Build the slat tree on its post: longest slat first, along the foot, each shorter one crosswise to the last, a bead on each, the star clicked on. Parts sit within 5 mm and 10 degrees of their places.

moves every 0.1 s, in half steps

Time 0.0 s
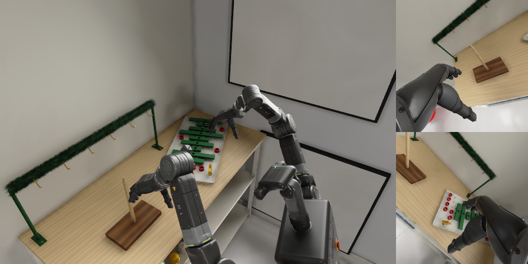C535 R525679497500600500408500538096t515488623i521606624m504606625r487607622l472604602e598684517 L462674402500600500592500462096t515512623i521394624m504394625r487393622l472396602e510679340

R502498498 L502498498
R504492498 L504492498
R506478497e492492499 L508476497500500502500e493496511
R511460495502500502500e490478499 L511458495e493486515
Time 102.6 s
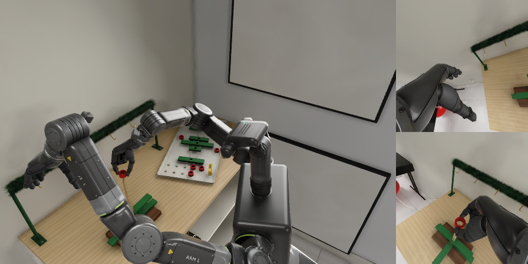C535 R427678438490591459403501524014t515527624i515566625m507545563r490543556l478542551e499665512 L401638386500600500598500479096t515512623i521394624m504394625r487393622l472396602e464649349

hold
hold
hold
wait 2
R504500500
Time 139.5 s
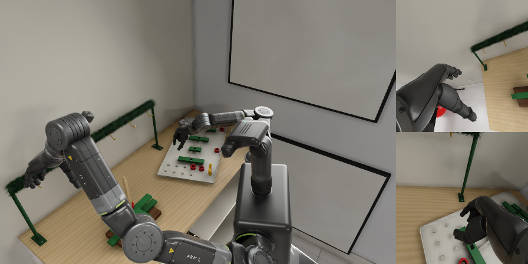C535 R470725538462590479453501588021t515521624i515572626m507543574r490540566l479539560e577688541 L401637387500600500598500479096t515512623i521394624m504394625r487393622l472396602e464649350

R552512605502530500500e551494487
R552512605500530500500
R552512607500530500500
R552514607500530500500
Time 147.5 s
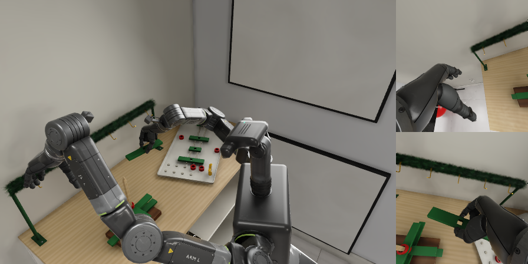C535 R439685480470591472433501574014t516526624i516565625m507545563r490543556l478542551e513679529 L401638386500600500598500479096t515512623i521394624m504394625r487393622l472396602e464649350

R458458390500482502500
R460460386500482500500
R463464382500482500500
R469476385500484500500
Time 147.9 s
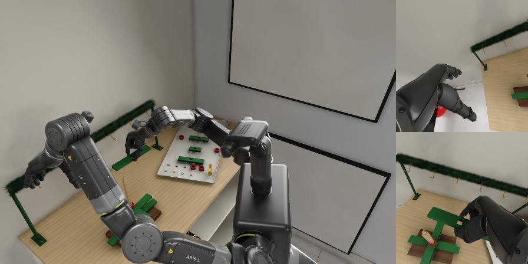C535 R432678461473591469426501567014t516526624i516565625m507545563r490543556l478542551e499673515 L401637386500600500598500479096t515512623i521394624m504394625r487393622l472396602e464649350

R478494395500486502500
R486508412500488502500e466492451
R494518437500490502500
R501518464500492500500
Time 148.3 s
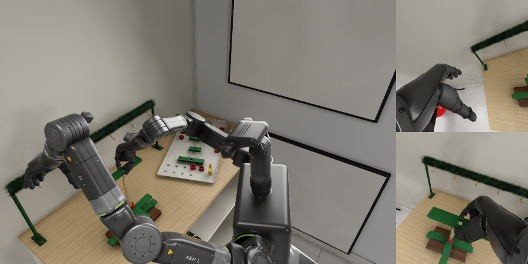C535 R427678440476591467419500559014t516526624i516565625m507545563r490543556l478542551e491671504 L401638386500600500598500479096t515512623i521394624m504394625r487393622l472396602e464649350

R503512484498496500500
hold
hold
hold
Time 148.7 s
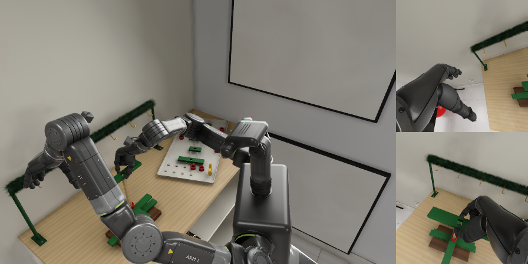C535 R427680438477591466418501558014t516526624i516565625m507545563r490543556l478542551e490672503 L401637386500600500598500479096t515512623i521394624m504394625r487393622l472396602e464649350

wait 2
R504498502
hold
R504498502
hold
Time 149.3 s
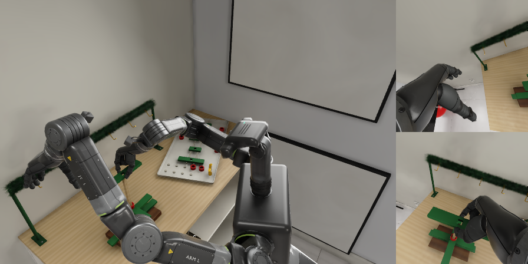C535 R427680439477591466418501558014t516526624i516565625m507545563r490543556l478542551e491672504 L401638386500600500598500479096t515512623i521394624m504394625r487393622l472396602e464649350

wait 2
R502500500
R504502500502498500500
R504506500
R504508500
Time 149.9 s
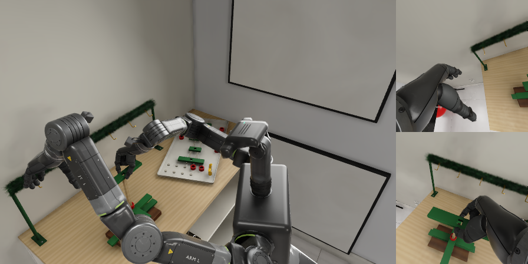C535 R428681439477591466418501557014t516526624i516565625m507545563r490543556l478542551e491672504 L401638386500600500598500479096t515512623i521394624m504394625r487393622l472396602e464649350

R502510500
R502510500
R502510500
R502510500
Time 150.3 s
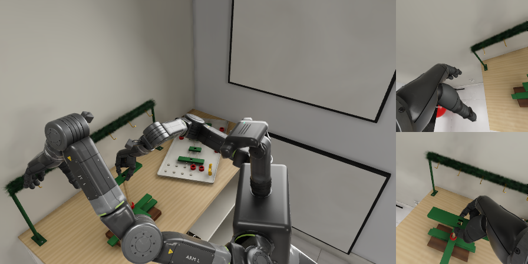C535 R428683439477591466418501557014t516526624i516565625m507545563r490543556l478542551e491674505 L401638386500600500598500479096t515512623i521394624m504394625r487393622l472396602e464649350

R502510500
R502510500
R504512498
R504512498
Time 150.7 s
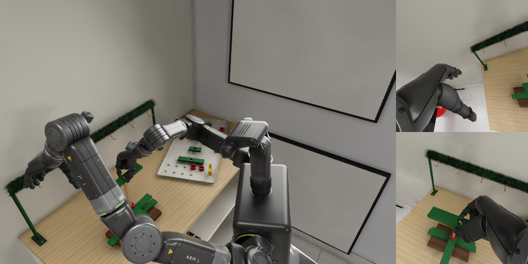C535 R427685439477591466418501557014t516526624i516565625m507545563r490543556l478542551e491675505 L401638386500600500598500479096t515512623i521394624m504394625r487393622l472396602e464649350

R502510500
R502504500
hold
hold
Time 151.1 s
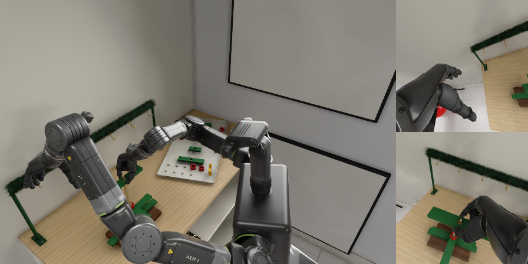C535 R428687439477591466418501557014t516526624i516565625m507545563r490543556l478542551e491676505 L401638386500600500598500479096t515512623i521394624m504394625r487393622l472396602e464649350

hold
R502520500
R502546500
R502574500
R502586500
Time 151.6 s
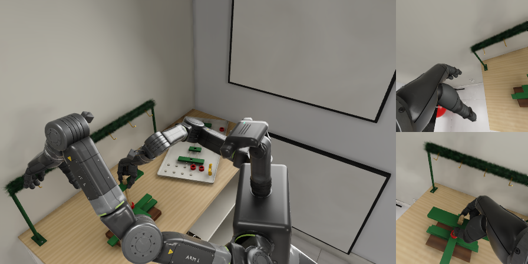C535 R427695439477591466418501557014t516526624i516565625m507545563r490543556l478542551e491681507 L401638386500600500598500479096t515512623i521394624m504394625r487393622l472396602e464649350

R502592500e508550519
R502592500e508548517
R502580500e509542513
R502570500
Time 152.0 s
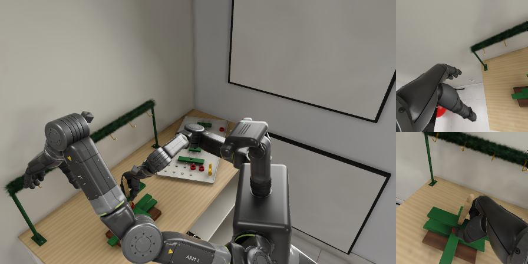C535 R427713439477591466418501557014t516526624i516565625m507545563r490543556l478542551e492690509 L401638386500600500598500479096t515512623i521394624m504394625r487393622l472396602e464649350

R502550500
R504532500t502516496i502485495
R502514500t500505499i500495499
Rt500499500i500501500
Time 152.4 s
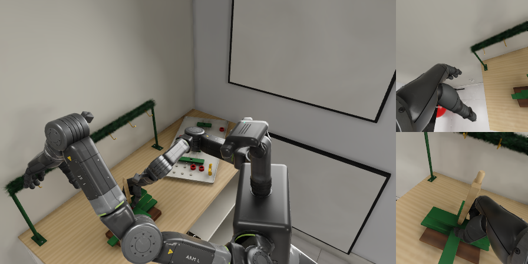C535 R428720439477591466418501557014t516526624i516566625m507545563r490543556l478542551e493695510 L401638386500600500598500479096t515512623i521394624m504394625r487393622l472396602e463649349

Rt500499500i500501500
Rt500499500i500502500
Rt500498500i500502500
Rt500496500i500504500
hold
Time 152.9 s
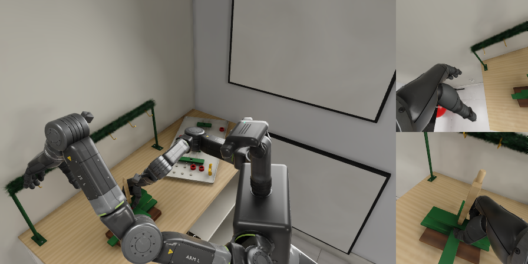C535 R427721439477591466418501557021t516522624i516570626m507545563r490543556l478542551e493695510 L401638386500600500598500479096t515512623i521394624m504394625r487393622l472396602e463649349

Rt500499500i500503500m500499504r500499502l500499501
Rm500499506r500498506l501498505
Rm500500506r500498504l500498504
Rm499500506r500497504l501498504
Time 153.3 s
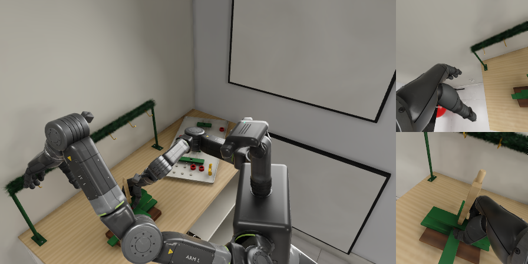C535 R427721439477591466418501557022t516521624i516572626m507544569r490541560l478540555e493695510 L401638386500600500598500479096t515512623i521394624m504394625r487393622l472396602e463649349

Rm499500505r500498504l500499505
Rm500499504
Rm500500502
Ri499500500m500500502r500500502
R508490505m500500501r500501501
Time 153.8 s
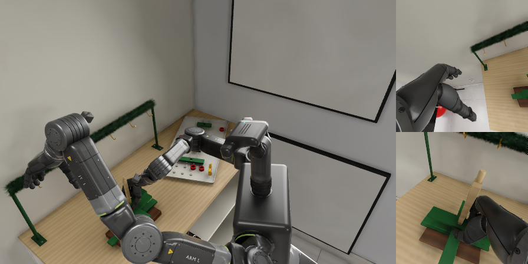C535 R427721439477591466418501557022t516521624i515572626m506544573r490539564l478539559e493695510 L401638386500600500598500479096t515512623i521394624m504394625r487393622l472396602e463649349

R513478515r500501501
R525466532500498502500r500501501
R536458550500494502500
R548458569500486500500
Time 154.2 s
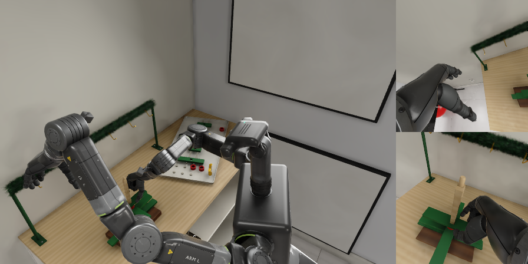C535 R431716444477591466417500556022t516521624i515573626m506543574r490540566l478539559e497693515 L401638386500600500598500479096t515512623i521394624m504394625r487393622l472396602e463649349

R558466586500480500500e587490582
R565484595500474500500e610500591
R567502597500470500500e627508586
R567514595500466500500
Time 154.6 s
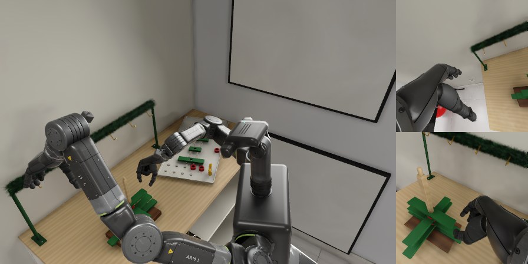C535 R443712461483591463409500542022t516521624i515573626m506543574r490540566l478539559e517693532 L401638386500600500598500479096t515512623i521394624m504394625r487393622l472396602e463649350

R568522593500466500500
R568526593498464500500
R566530593498464500500
R564530592500464500500
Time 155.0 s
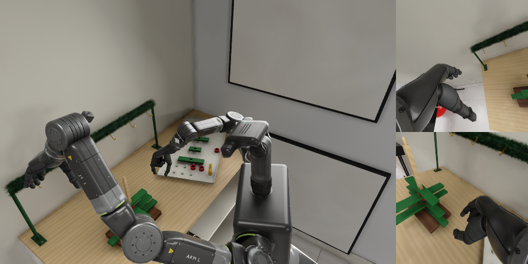C535 R456717479492591459402500520022t516521624i515573626m506543574r490540566l478539559e545694542 L401637386500600500598500479096t515512623i521394624m504394625r487393622l472396602e463649350

R566532593500466500500
R566532591500464500500
R564534590500464500500
R564536588500464500500
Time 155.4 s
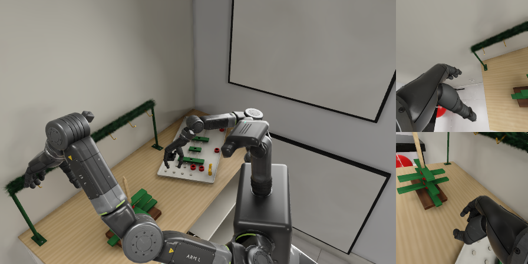C535 R469724497501591458400500496022t516521624i515573626m506543574r490540566l478539559e567691542 L401637387500600500598500479096t515512623i521394624m504394625r487393622l472396602e464649350

R564536588500464500500
R564538588500464500500
R564542586500464500500
R561546580500466500500
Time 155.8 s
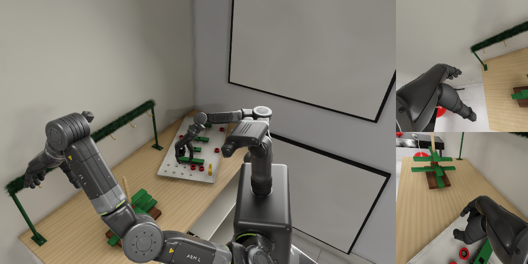C535 R481732515511591459403500474022t516521624i515573626m506543574r490540566l478539559e576687541 L401637387500600500598500479096t515512623i521394624m504394625r487393622l472396602e463649350

R554550571502470500500
R541548554502476500500
R529544535500482500500
R516528518500490500500
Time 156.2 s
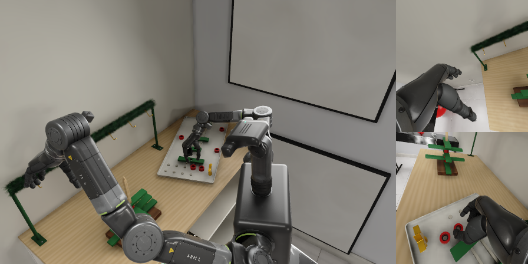C535 R490741527517591461409499458022t516521624i515573626m506543574r490540566l478539559e577687541 L401637387500600500598500479096t515512623i521394624m504394625r487393622l472396602e463649350

R507514507
hold
R502498498
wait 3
R500496496
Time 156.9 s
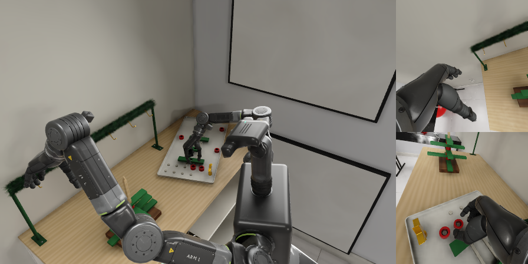C535 R491744528518591462410500457022t516521624i515573626m506543574r490540566l478539559e577687541 L401637387500600500598500479096t515512623i521394624m504394625r487393622l472396602e463649350

hold
R500496496
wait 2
R493508491
R485520489
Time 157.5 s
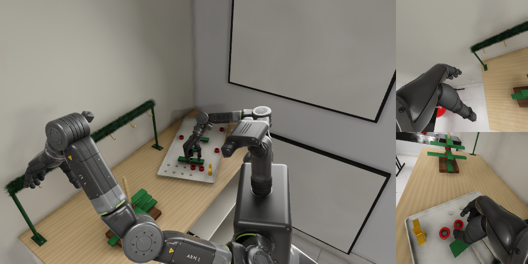C535 R490744527518591462410500457022t516521624i515573626m506543574r490540566l478539559e576687541 L401637386500600500598500479096t515512623i521394624m504394625r487393622l472396602e463649350

R487532489
R494536495
R500530498
R502522498
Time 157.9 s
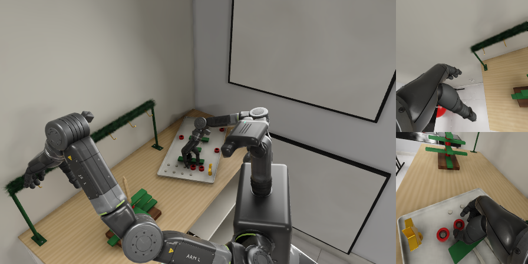C535 R489751526518591462410500457022t516521624i515573626m506543574r490540566l478539559e573689542 L401638387500600500598500479096t515512623i521394624m504394625r487393622l472396602e463649350

R502510498
hold
R500498498
Rt499502500i500496500
Rt499504500i500494500
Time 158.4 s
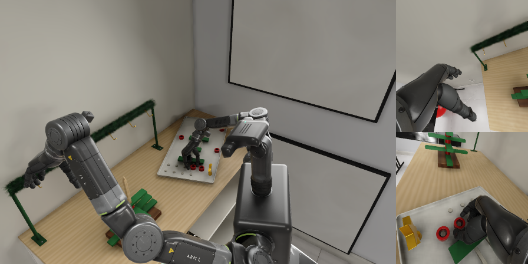C535 R489752526518591462410500457022t516521624i515573626m506543574r490540566l478539559e573690542 L401637387500600500598500479096t515512623i521394624m504394625r487393622l472396602e463649350

Ri500494499
Rt500504500i500493499
Rt500504500i500494500
Rt500501500i500498500
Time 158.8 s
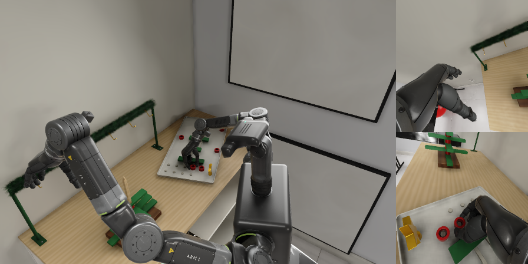C535 R489752526518591462410500457015t515525624i515566626m506543574r490540566l478539559e573690542 L401637386500600500598500479096t515512623i521394624m504394625r487393622l472396602e463649350

Rt501506499i501495499m500500499r500500499l501500499
Rt501510498i502491497m500500497r500500497l501501497
Rt501511497i502490497
Rt501513497i502488497m500500497r500500497l501500497
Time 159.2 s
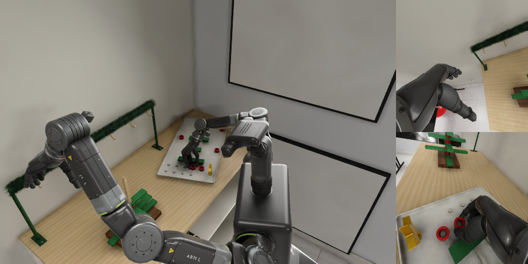C535 R489752526518591462410500457014t515526624i516565625m506544572r490540563l479540557e573690542 L401637387500600500598500479096t515512623i521394624m504394625r487393622l472396602e463649350

Ri501489497m500500497r500500497l500500498
Rm500500497l500500498
Rm500500497r500500497l500500498
hold
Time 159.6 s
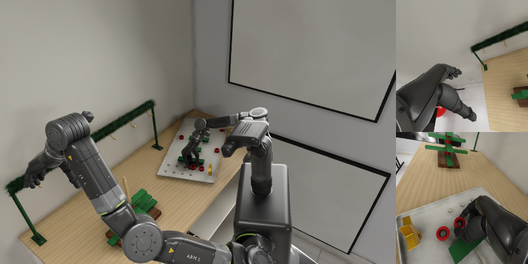C535 R489752526518591462410500457013t515526624i515565625m507544568r491540560l479540554e573690542 L401637387500600500598500479096t515512623i521394624m504394625r487393622l472396602e463649350

R500488498m500500497r499500497l500501498
R500470498
R497446492m500500497r500501498l500501498
R490426479500504500500
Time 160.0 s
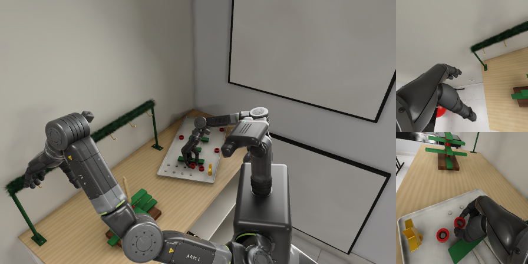C535 R488749526518591462410500457013t515526624i515565625m507544565r490540558l478541552e574689541 L401638387500600500598500479096t515512623i521394624m504394625r487393622l472396602e463649350

R475414462500508500500
R463410444500512500500m500501499r499501499l500501499
R452412429500516500500
R447418423500518500500
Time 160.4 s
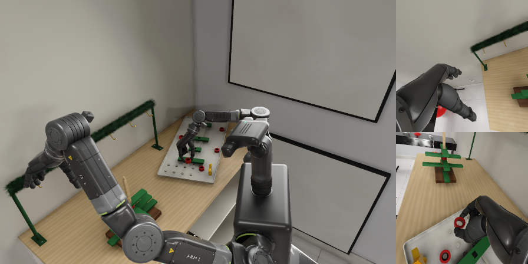C535 R482731517515591461407500464014t515526624i515565625m507545563r490542556l478542551e573689542 L401637386500600500598500479096t515512623i521394624m504394625r487393622l472396602e463649350

R443422418500520500500r500502499
R443424418500520500500
R444426416500520500500e433510506
R444426416500520500500e423502503
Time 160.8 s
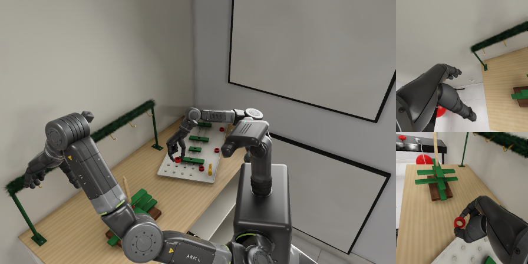C535 R470717501510591459403500476014t515526624i515565625m507545563r490543556l478542551e563691543 L401637387500600500598500479096t515512623i521394624m504394625r487393622l472396602e463649350

R442428414500520500500
R442430414498520500500
R442430414498520502500
R442428414500522502500
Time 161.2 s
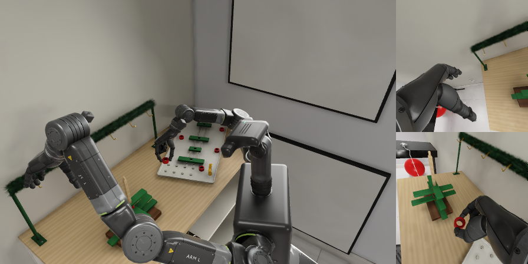C535 R458704485505591458401500489014t515526624i515565625m507545563r490543556l478542551e545691542 L401638386500600500598500479096t515512623i521394624m504394625r487393622l472396602e463649350

R442430414500522502500
R442432412500522500500e393462464
R442434412500520500500e394454454
R442434410500520500500e399448446
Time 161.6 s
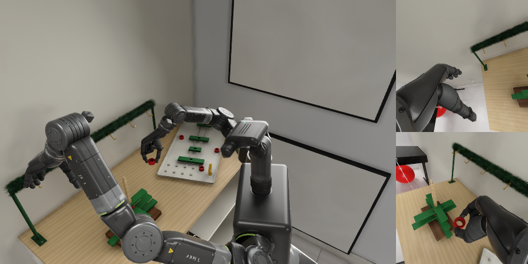C535 R446691469499591458400500503014t515526624i515565625m507545563r490543556l478542551e524684535 L401638387500600500598500479096t515512623i521394624m504394625r487393622l472396602e464649350

R442438408500520502500
R443444404500520502500
R444454406500520502500
R450470407500518500500
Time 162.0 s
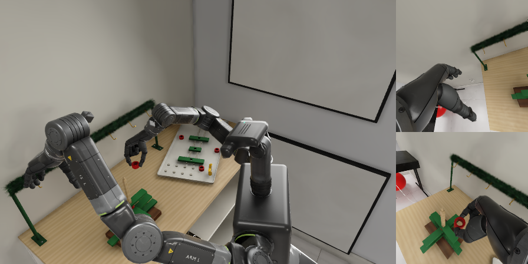C535 R436681454494591458401500514014t515526624i515565625m507545563r490543556l478542551e506675522 L401638386500600500598500479096t515512623i521394624m504394625r487393622l472396602e464649350

R461484420500516500500
R472492437500512500500
R483496462
R494498483500502502500
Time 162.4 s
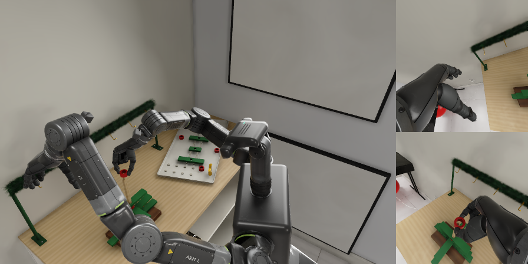C535 R428678439490591459403500524014t515526624i515565625m507545563r490543556l478542551e497670512 L401638386500600500598500479096t515512623i521394624m504394625r487393622l472396602e464649350

hold
hold
hold
hold
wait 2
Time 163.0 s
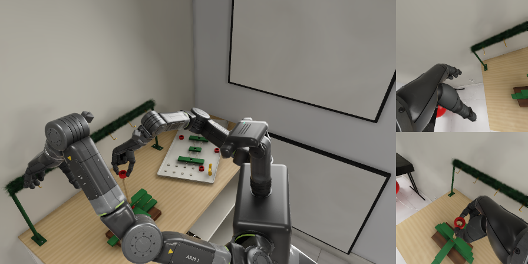C535 R427679438490591459403500524014t515526624i515565625m507545563r490543556l478542551e496670511 L401638386500600500598500479096t515512623i521394624m504394625r487393622l472396602e464649350

hold
Rt500512497i502488497
hold
hold
R502500502
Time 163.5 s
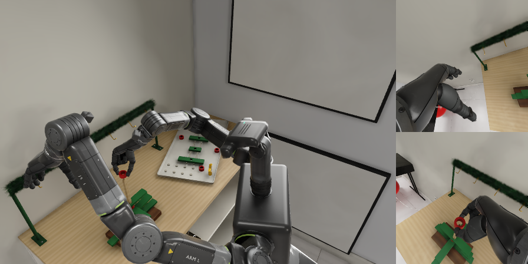C535 R427679438490591459403500524014t515526624i515565625m507545563r490543556l478542551e496670511 L401638386500600500598500479096t515512623i521394624m504394625r487393622l472396602e464649350

R502502504
R502506504
R502508502e504500504
R502510500
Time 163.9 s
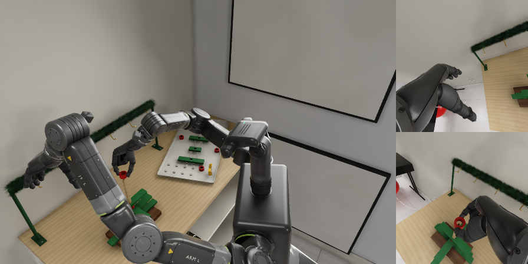C535 R427680439490591459403500524014t514526624i515565625m507545563r490543556l478542551e497671512 L401637386500600500598500479096t515512623i521394624m504394625r487393622l472396602e464649350

R502510498
R502512498498500500500
R502512498
R502510500
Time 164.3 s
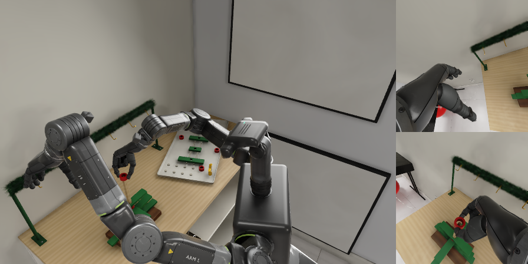C535 R427683439490590458403500524014t514526624i515565625m507545563r490543556l478542551e497672513 L401638386500600500598500479096t515512623i521394624m504394625r487393622l472396602e464649350

R502510500
R502510500
R504510498
R504510498
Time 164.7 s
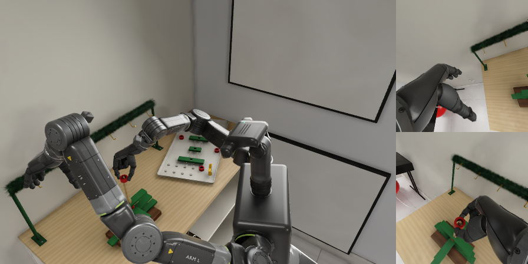C535 R427685439490590458403500524014t514526624i515565625m507545563r490543556l478542551e497673513 L401638386500600500598500479096t515512623i521394624m504394625r487393622l472396602e464649350

R502508500
hold
hold
hold
R504518498
